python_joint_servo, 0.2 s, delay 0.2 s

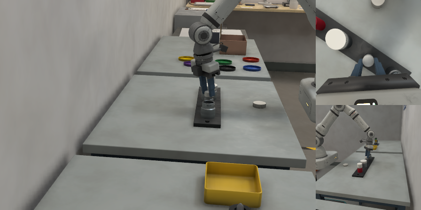R joints -16 36 105 -7 51 162, 530 114 76, -17 -14 -98, -63 78 0, 33. Torso joints 543. Base. Camera 513 1770 539, 12 -95 -30, -99 -13 2
arm.servo_j([-0.280, 0.623, 1.833, -0.114, 0.894, 2.821])
arm.gripper.move(0.033)
torso.move(0.543)
base.move(0.000, 0.000, 0.000)

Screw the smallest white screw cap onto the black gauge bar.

arm.servo_j([-0.264, 0.628, 1.822, -0.075, 0.908, 2.935])
arm.gripper.move(0.028)
